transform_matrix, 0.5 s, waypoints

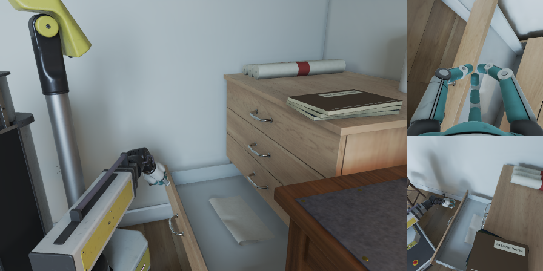R 31 644 447, 12 65 -75, 86 31 41, 10, tips 0 -13 146, 11 7 147, -11 6 146. Camera 462 -471 1100, -20 91 -35, 98 21 -2
matrix: -0.499 0.858 0.120 0.031 0.692 0.311 0.652 0.644 0.522 0.408 -0.749 0.447; gripper: 0.010; thumb: 0.000 -0.013 0.146; index: 0.011 0.007 0.147; middle: -0.011 0.006 0.146

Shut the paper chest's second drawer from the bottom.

matrix: -0.497 0.859 0.119 0.031 0.699 0.316 0.642 0.644 0.514 0.402 -0.757 0.387; gripper: 0.011; middle: -0.012 0.006 0.147
